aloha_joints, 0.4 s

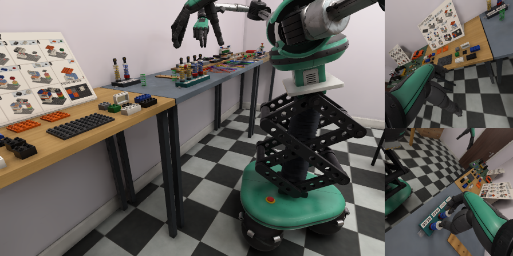R joints -38 125 64 98 142 -71 -59, 493 -156 987, 0 0 -100, -6 100 0, 25, tips 15 27 124, 24 67 125, 6 67 125, -10 40 66, -22 39 60. L joints 83 127 -43 130 105 -69 24, 363 431 1021, -1 0 -100, -98 -19 1, 96, tips 15 12 123, 21 -106 124, 4 -106 125, -13 -107 122, -28 -104 102. Torso joints 147. Base. Camera 202 1027 1042, 27 -87 -41, -96 -29 -3
[1.440, 2.222, -0.753, 2.273, 1.833, -1.198, 0.419, 1.00, 0.015, 0.012, 0.123, 0.021, -0.106, 0.124, 0.004, -0.106, 0.125, -0.013, -0.107, 0.122, -0.028, -0.104, 0.102, -0.657, 2.187, 1.109, 1.718, 2.480, -1.243, -1.029, 0.26, 0.015, 0.027, 0.124, 0.024, 0.067, 0.125, 0.006, 0.067, 0.125, -0.010, 0.040, 0.066, -0.022, 0.039, 0.060, 0.147, 0.000, 0.000, 0.000]

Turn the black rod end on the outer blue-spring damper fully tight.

[1.447, 2.229, -0.759, 2.274, 1.837, -1.196, 0.413, 1.00, 0.015, 0.012, 0.123, 0.021, -0.106, 0.124, 0.004, -0.106, 0.125, -0.013, -0.107, 0.122, -0.028, -0.104, 0.102, -0.653, 2.185, 1.109, 1.726, 2.478, -1.241, -1.024, 0.26, 0.015, 0.027, 0.124, 0.024, 0.067, 0.125, 0.006, 0.067, 0.125, -0.010, 0.040, 0.066, -0.021, 0.039, 0.060, 0.148, 0.034, -0.007, 0.001]
